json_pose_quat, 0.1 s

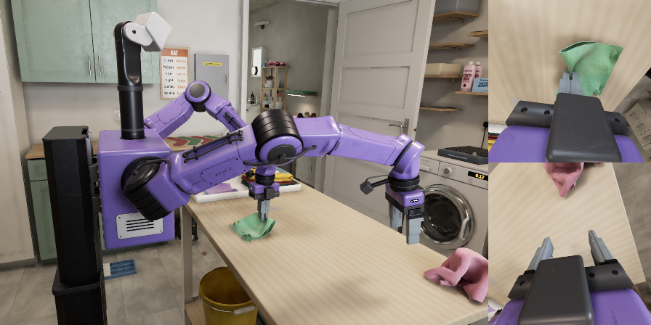R 672 -382 991, 21 1 -98, -30 -95 -7, 71. L 469 27 891, 0 0 -100, -100 -4 0, 4. Base. Camera -8 -959 1357, 37 90 -24, 93 -37 2
{"right": {"position": [0.672, -0.382, 0.991], "rotation": [0.022, -0.983, 0.153, -0.102], "gripper": 0.071}, "left": {"position": [0.469, 0.027, 0.891], "rotation": [0.001, 0.721, -0.693, -0.001], "gripper": 0.004}, "base": [0.000, 0.000, 0.000]}

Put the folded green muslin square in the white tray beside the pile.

{"right": {"position": [0.672, -0.382, 0.990]}, "left": {"position": [0.468, 0.027, 0.896], "rotation": [0.001, 0.730, -0.683, -0.001], "gripper": 0.000}}
